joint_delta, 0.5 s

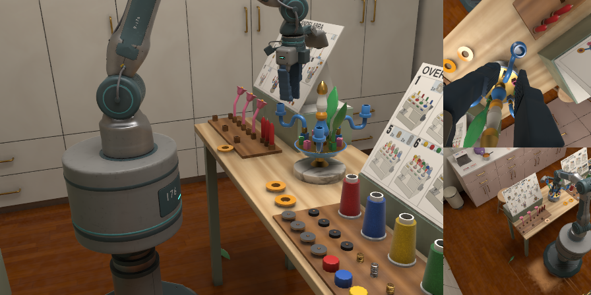R joints -21 16 106 5 57 36, 489 192 983, 0 8 -100, 31 95 7, 29. Torso joints 90. Base. Camera 738 -1107 1330, -32 88 -36, 94 33 -5

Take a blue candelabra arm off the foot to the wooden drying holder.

R501533462449523587500 B500500500
